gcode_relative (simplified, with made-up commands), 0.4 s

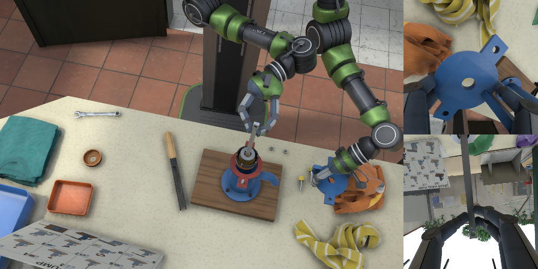R 550 118 403, 96 -10 -26, 11 99 0, 6, tips 0 -11 144, 12 12 146, -12 12 146. L 551 370 160, 11 -16 -98, 49 -85 20, 66, tips 0 43 143, 12 -41 145, -12 -39 145. Camera 1038 64 1277, -45 -8 -89, -18 98 1

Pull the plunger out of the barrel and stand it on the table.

T1 G91 G1 X-2.6 Y-71.8 Z-0.5 A0.0 B0.0 C0.0 S0.0
T2 G91 G1 X0.0 Y0.3 Z-0.1 A0.0 B0.0 C0.0 S51.4
